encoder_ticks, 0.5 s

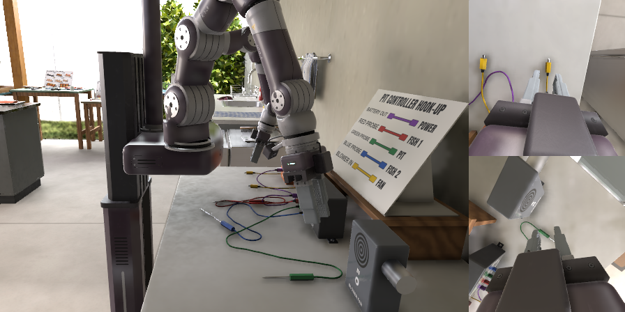R joints 49 15 20 118 13 10 -18, 319 -475 173, 23 -21 -95, -68 -73 0, 30. L joints 18 14 51 97 -12 34 166, 292 292 70, -30 2 -95, 11 99 -1, 30. Torso joints 781. Base. Camera 122 -1071 444, 6 96 -26, 100 -6 3
2606,2216,2271,3390,2191,2156,1843,30,2256,2213,2632,3148,1913,2435,3938,30,781,0,0,2048

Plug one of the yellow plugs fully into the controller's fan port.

2607,2216,2272,3390,2192,2156,1841,30,2271,2275,2668,3111,1885,2376,3960,30,781,0,0,2048
